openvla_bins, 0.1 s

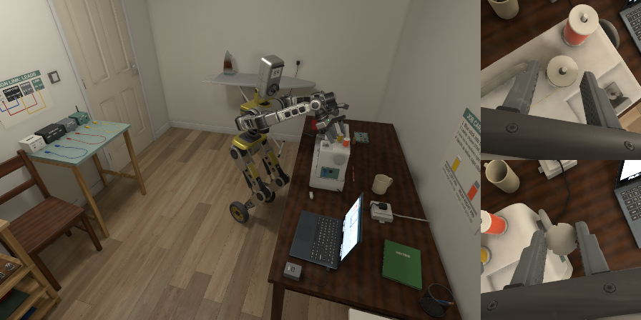R 483 -108 1397, 51 84 21, -53 49 -69, 32. L 564 -150 1525, 29 96 4, -88 28 -38, 45. Base. Camera 1090, -3 -82 -57

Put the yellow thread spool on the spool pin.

138 119 140 128 128 128 0 128 112 134 127 128 128 119 128 128 128
